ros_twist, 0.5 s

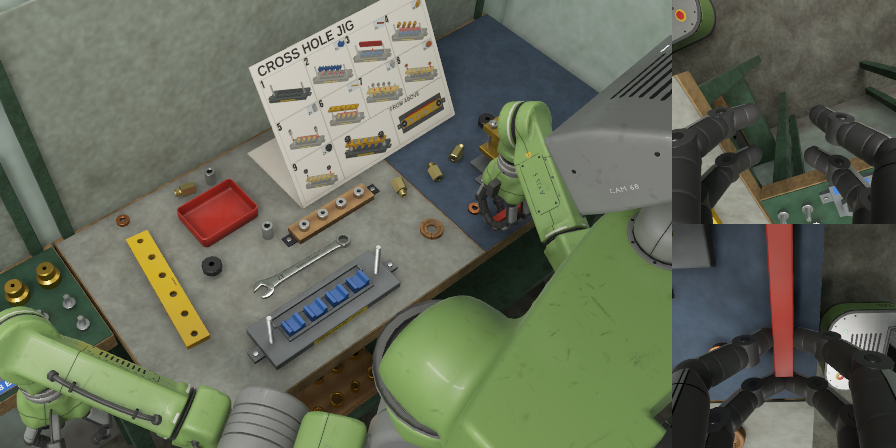R 427 -353 28, 0 0 -100, -100 0 0, 9, tips 19 -13 146, 18 12 146, -18 5 143, -18 -5 144. L 476 485 135, 0 0 -100, 40 92 0, 35, tips 18 26 147, 18 -25 146, -18 -26 146, -18 25 146. Base. Camera -102 474 1210, 48 -38 -79, -62 -79 1

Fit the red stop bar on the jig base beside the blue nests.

right_twist: {linear: {x: 0.000, y: 0.102, z: 0.001}, angular: {x: 0.00, y: 0.00, z: 0.00}}
right_gripper: {position: 0.000}
right_thumb: {thumb_x: -0.001, thumb_y: 0.011, thumb_z: -0.007}
right_index: {index_x: 0.000, index_y: -0.014, index_z: -0.012}
right_middle: {middle_x: 0.000, middle_y: -0.012, middle_z: -0.012}
right_ring: {ring_x: 0.000, ring_y: 0.015, ring_z: -0.012}
left_twist: {linear: {x: 0.000, y: 0.002, z: -0.001}, angular: {x: 0.00, y: 0.00, z: 0.00}}
left_gripper: {position: 0.035}
left_thumb: {thumb_x: 0.000, thumb_y: 0.000, thumb_z: 0.000}
left_index: {index_x: 0.000, index_y: 0.000, index_z: 0.000}
left_middle: {middle_x: 0.000, middle_y: 0.000, middle_z: 0.000}
left_ring: {ring_x: 0.000, ring_y: 0.000, ring_z: 0.000}
cmd_vel: {linear: {x: 0.000, y: 0.000}, angular: {z: 0.000}}
